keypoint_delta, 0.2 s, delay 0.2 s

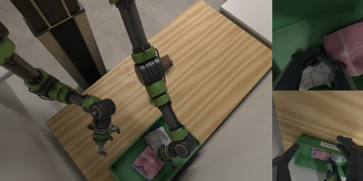R -117 836 30, 16 96 -22, 42 14 90, 100, tips 0 -58 146, 12 58 146, -12 58 146. L 150 947 -27, 4 100 -6, -93 2 -36, 0, tips 0 3 143, 12 -1 145, -12 -4 146. Base. Camera 1750, 1 94 33, 100 -1 0

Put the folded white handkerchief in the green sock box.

R500500500498500496502501504t500500500i500500500m500500500 L505498502468501489530500512t500523502i500477501m500479501 B500500500
